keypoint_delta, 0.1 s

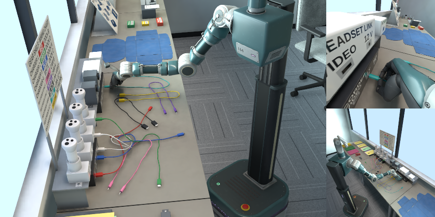R -358 1149 1896, -49 87 -3, -7 0 100, 0, tips 17 37 107, 19 54 109, 6 43 74, -10 40 66, -22 39 59. Base. Camera 1168, -3 57 82, 100 5 0

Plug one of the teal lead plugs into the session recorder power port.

R490498498497497497496497497t501503498i501495497m500500498r500500498l501501499 B500500499
